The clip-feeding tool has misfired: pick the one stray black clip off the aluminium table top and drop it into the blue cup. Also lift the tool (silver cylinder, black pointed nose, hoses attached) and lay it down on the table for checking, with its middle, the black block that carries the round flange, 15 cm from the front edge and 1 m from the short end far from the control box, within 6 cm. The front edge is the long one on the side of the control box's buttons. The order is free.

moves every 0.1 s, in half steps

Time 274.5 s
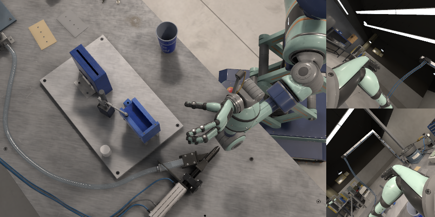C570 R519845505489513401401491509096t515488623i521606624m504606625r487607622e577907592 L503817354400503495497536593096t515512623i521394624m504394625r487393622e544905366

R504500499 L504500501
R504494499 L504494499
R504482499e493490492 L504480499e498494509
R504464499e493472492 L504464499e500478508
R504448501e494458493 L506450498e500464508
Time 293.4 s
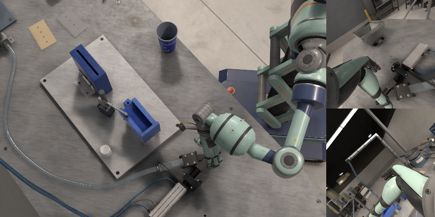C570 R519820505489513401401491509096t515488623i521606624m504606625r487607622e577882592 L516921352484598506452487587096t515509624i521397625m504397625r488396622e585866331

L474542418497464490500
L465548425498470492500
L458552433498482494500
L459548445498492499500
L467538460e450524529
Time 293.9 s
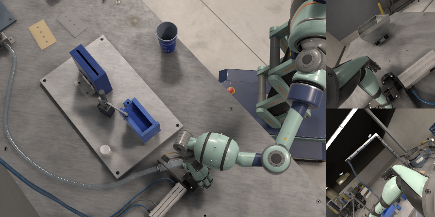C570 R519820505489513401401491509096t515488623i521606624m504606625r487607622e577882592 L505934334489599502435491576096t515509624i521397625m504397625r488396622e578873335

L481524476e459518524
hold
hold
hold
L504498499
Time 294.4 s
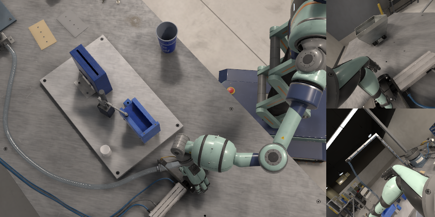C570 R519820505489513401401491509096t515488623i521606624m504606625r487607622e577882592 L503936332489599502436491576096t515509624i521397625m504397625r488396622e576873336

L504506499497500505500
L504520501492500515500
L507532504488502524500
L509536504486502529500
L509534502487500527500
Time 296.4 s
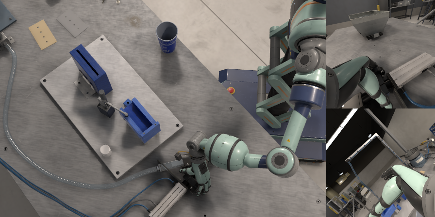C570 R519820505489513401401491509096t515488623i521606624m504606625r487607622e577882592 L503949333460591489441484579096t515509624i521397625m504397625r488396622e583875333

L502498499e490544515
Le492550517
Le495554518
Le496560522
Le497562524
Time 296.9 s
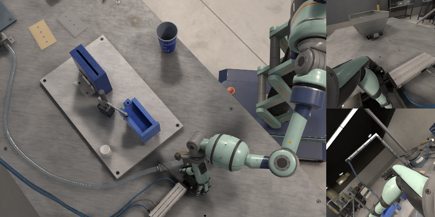C570 R519820505489513401401491509096t515488623i521606624m504606625r487607622e577882592 L503949333460591489441484579096t515509624i521397625m504397625r488396622e586883334

Le496566528
Le495570533
Le494570535
L504500501e493572540
Le491576546
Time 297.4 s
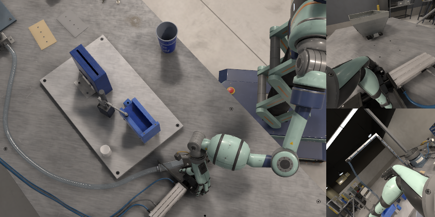C570 R519820505489513401401491509096t515488623i521606624m504606625r487607622e577882592 L503949333460591489441484579096t515509624i521397625m504397625r488396622e590897339

Le490574551
Le487568554
Le483566557
Le478562561
Le477558563
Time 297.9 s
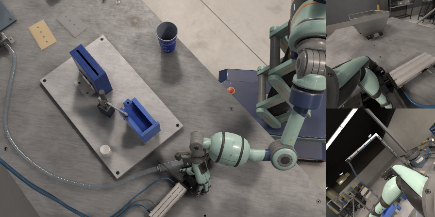C570 R519820505489513401401491509096t515488623i521606624m504606625r487607622e577882592 L503949333460591489441484579096t515509624i521397625m504397625r488396622e591913350

Le473552566
L502500501e472548569
Le468542570
Le466538570
L502500499e464532571
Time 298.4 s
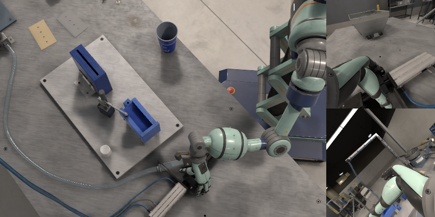C570 R519820505489513401401491509096t515488623i521606624m504606625r487607622e577882592 L503949333460591488441484579096t515509624i521397625m504397625r488396622e589926366

Le461528574
Le459522574
L502500501e457518575
L502500501e462510561
Le472500533
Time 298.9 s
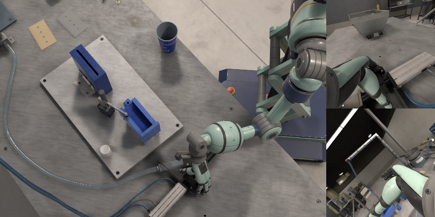C570 R519820505489513401401491509096t515488623i521606624m504606625r487607622e577882592 L503949333460591488441484579096t515509624i521397625m504397625r488396622e583933384

L504500499498500501500
hold
hold
L502498499502500499500
L500500500508500491500
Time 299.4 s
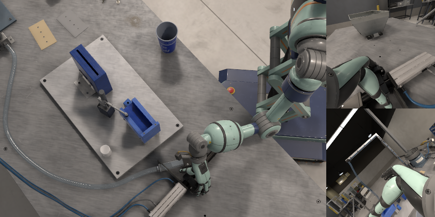C570 R519820505489513401401491509096t515488623i521606624m504606625r487607622e577882592 L503949333460591488441484579096t515509624i521397625m504397625r488396622e582933385

L500502500513500482500
L498502499516500477500
L498504499517500474500
L498504501516500477500
L498502501513500482500i501501500
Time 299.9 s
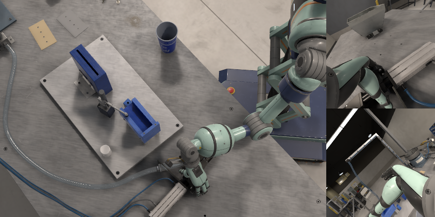C570 R519820505489513401401491509096t515488623i521606624m504606625r487607622e577882592 L503951333479598501438486577096t515509624i521396625m504397625r488396622e573927381

hold
Li501502501
hold
Li500502501
Lt500497500m500502500r500501500
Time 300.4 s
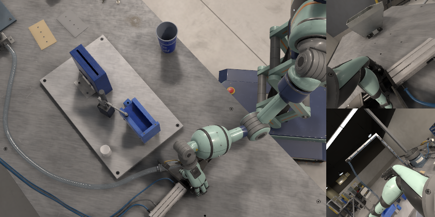C570 R519820505489513401401491509096t515488623i521606624m504606625r487607622e577882592 L503951333483598504437486576096t515509624i522395625m504397625r488396622e571925380

Lt500494500i499501500m500505500r500504500
Lt500494500i499500500m500505500
Lt500494500m500505500r500504500
Lt500494500m500505500r500504500
Lt500494500m500505500r500504500
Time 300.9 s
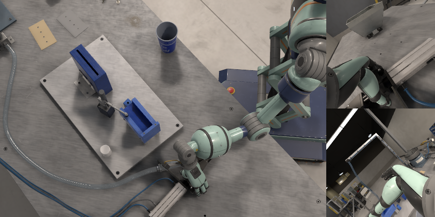C570 R519820505489513401401491509096t515488623i521606624m504606625r487607622e577882592 L503951333483598504437486576086t515500624i521394624m504404625r488402622e571925380

Lt500494500i500501500m500505500r500504500
Lt500493500i500501500m500499500r500504500
Lt500493500m500499500r500504500
Lt500498500i500501500m500501500r500501500
Lt500486500i500508502m500505500
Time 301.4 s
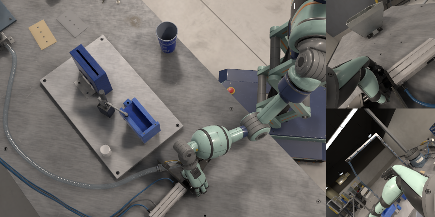C570 R519820505489513401401491509096t515488623i521606624m504606625r487607622e577882592 L503951333483598504437486576079t515494624i521396625m504405625r488407622e571925380

Lt501473498i500515504m500509500
Lt502463493i499520504m500511499
Lt502463493
hold
hold
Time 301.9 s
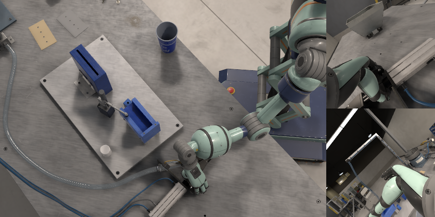C570 R519820505489513401401491509096t515488623i521606624m504606625r487607622e577882592 L503951333482598504437485576073t516491624i521400626m504407625r488407622e571925380

Lm501510499
hold
Le469492528
Le457492552
Le450490565
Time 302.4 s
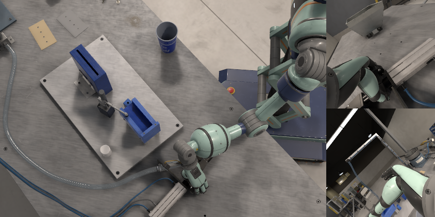C570 R519820505489513401401491509096t515488623i521606624m504606625r487607622e577882592 L503951333482598504437485576073t515491624i521400626m504407625r488407622e568925386

Le450486565
Le450480563
Le449474561
L501502502e448468557
Le449464554
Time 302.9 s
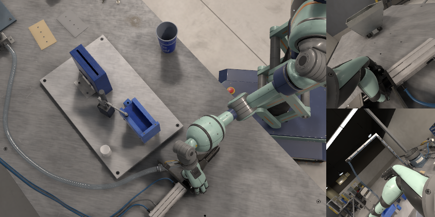C570 R519820505489513401401491509096t515488623i521606624m504606625r487607622e577882592 L503951333482598504437485576073t515491624i521400626m504407625r488407622e558922402

Le451460552
Le451456548
Le452450543
Le455446538
Le456444534
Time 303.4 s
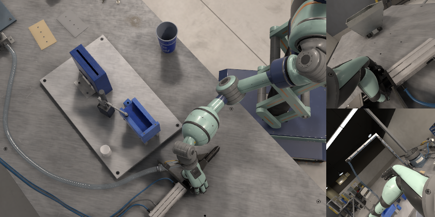C570 R519820505489513401401491509096t515488623i521606624m504606625r487607622e577881592 L503951332482598504437485576073t515491624i521400626m504407625r488407622e548912415

L499502504e458442527
Li500515503e461440522
Le463438515
Le465438510
Le468436505
